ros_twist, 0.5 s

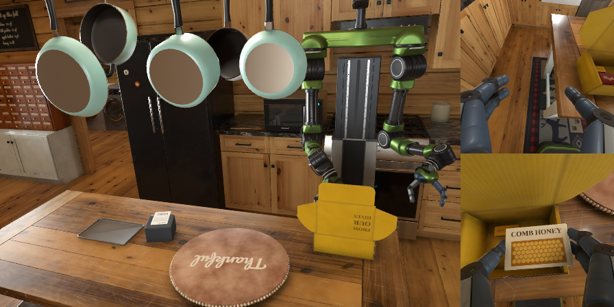R 590 -59 1055, 58 -1 -82, 1 -100 2, 89, tips 0 -53 146, 12 53 147, -12 53 147. L 464 309 1091, 79 1 -62, 0 -100 -1, 89, tips 0 54 145, 12 -52 146, -12 -53 147. Base. Camera 1911 57 1818, -87 -36 -35, -36 93 -7

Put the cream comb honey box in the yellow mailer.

right_twist: {linear: {x: -0.001, y: 0.033, z: 0.000}, angular: {x: 0.01, y: 0.02, z: -0.01}}
right_gripper: {position: 0.074}
right_thumb: {thumb_x: 0.000, thumb_y: 0.000, thumb_z: 0.000}
right_index: {index_x: 0.000, index_y: 0.000, index_z: 0.000}
right_middle: {middle_x: 0.000, middle_y: 0.000, middle_z: 0.000}
left_twist: {linear: {x: 0.000, y: 0.000, z: 0.000}, angular: {x: 0.00, y: 0.00, z: 0.00}}
left_gripper: {position: 0.089}
left_thumb: {thumb_x: 0.000, thumb_y: 0.000, thumb_z: 0.000}
left_index: {index_x: 0.000, index_y: 0.000, index_z: 0.000}
left_middle: {middle_x: 0.000, middle_y: 0.000, middle_z: 0.000}
cmd_vel: {linear: {x: 0.000, y: 0.000}, angular: {z: 0.000}}
